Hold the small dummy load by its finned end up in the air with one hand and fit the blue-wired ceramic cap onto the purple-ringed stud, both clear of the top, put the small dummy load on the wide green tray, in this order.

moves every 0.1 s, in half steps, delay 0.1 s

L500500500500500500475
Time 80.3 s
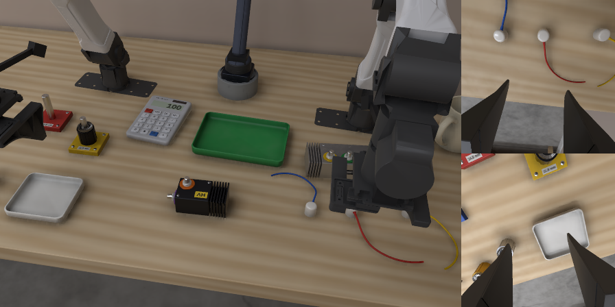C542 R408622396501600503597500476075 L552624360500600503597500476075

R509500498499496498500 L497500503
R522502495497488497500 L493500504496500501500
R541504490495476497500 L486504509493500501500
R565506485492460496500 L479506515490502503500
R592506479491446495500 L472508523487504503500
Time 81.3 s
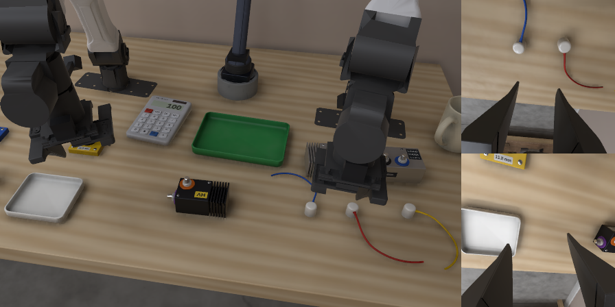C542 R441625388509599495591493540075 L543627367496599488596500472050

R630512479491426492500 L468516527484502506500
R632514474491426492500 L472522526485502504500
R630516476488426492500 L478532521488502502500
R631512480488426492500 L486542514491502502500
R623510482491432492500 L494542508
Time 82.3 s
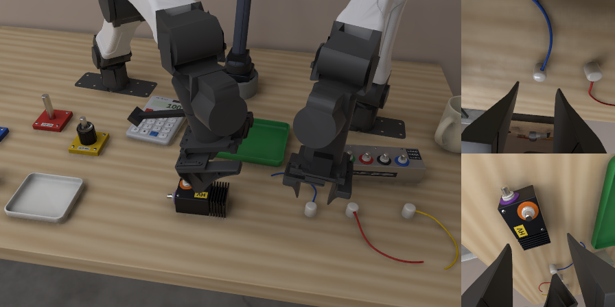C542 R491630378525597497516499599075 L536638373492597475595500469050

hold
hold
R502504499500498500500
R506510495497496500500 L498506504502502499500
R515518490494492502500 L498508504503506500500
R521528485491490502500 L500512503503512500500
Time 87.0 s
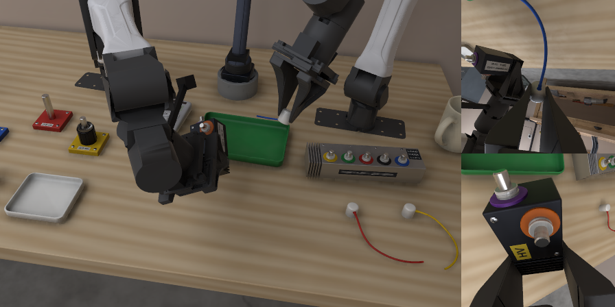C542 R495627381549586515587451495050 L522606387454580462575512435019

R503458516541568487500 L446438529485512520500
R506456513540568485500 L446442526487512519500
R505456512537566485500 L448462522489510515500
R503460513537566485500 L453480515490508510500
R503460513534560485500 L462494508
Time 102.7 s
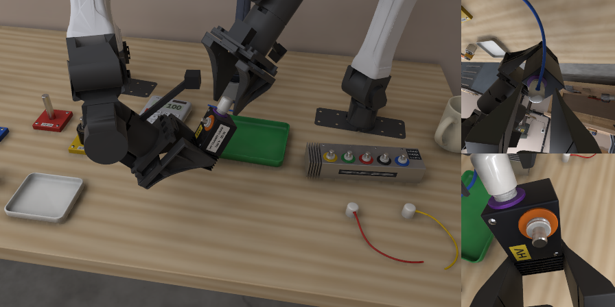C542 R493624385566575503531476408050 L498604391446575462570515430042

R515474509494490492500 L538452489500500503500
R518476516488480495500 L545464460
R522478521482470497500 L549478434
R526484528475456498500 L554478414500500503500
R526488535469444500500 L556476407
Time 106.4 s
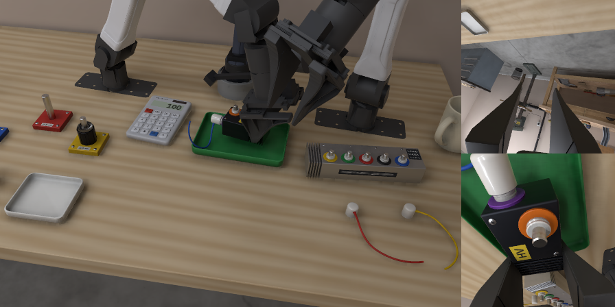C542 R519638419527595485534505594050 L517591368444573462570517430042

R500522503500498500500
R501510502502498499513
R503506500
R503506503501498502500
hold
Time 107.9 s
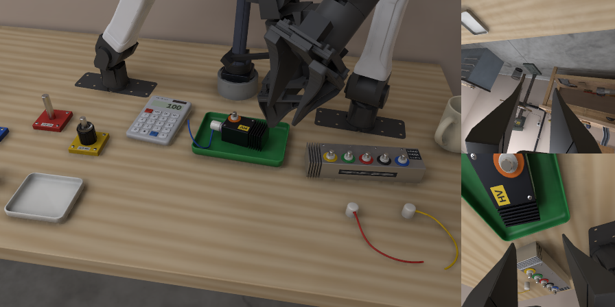C542 R529626421526595485534505594063 L517591368444573462570517430042

R513480513501500502500
R507494505
hold
hold
hold
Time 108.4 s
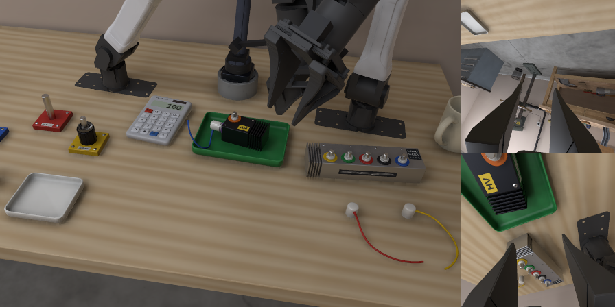C542 R531622423526596486534505594063 L517591368444573462570517430042

hold
hold
hold
hold
hold
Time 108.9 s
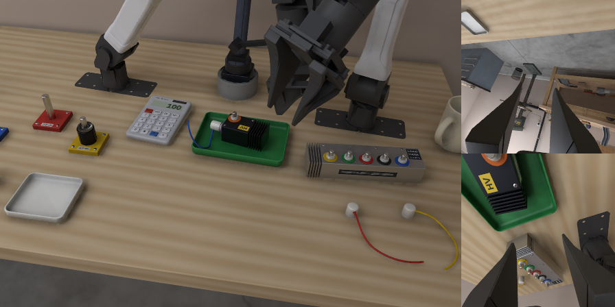C542 R531622423526596486534505594063 L517591368444573462570517430042

done
